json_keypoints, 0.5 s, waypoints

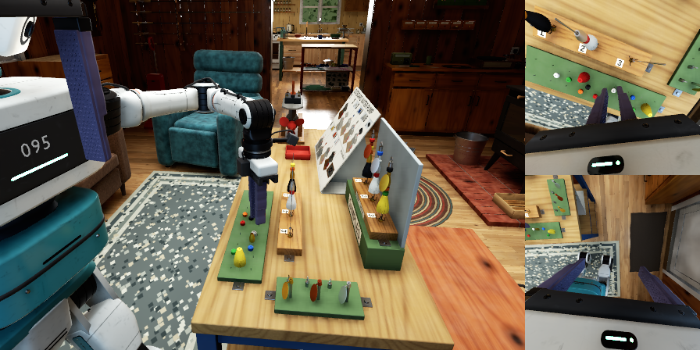R 359 -169 1199, 0 0 -100, 0 -100 0, 128. L 393 323 868, 0 0 -100, 64 -76 0, 22. Base. Camera 606 -350 1318, -26 86 -43, 96 29 0
{"right": {"points": [358.6, -169.5, 1319.0, 358.8, -95.3, 1199.2, 358.7, -243.3, 1198.9]}, "left": {"points": [393.0, 322.5, 987.6, 406.7, 306.6, 867.6, 379.5, 339.0, 867.7]}, "base": [0.0, 0.0, 0.000]}

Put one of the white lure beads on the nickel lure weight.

{"right": {"points": [358.6, -169.4, 1319.2, 358.9, -95.2, 1199.3, 358.8, -243.2, 1199.0]}, "left": {"points": [391.2, 319.2, 947.4, 405.2, 303.5, 827.4, 377.4, 335.4, 827.4]}}
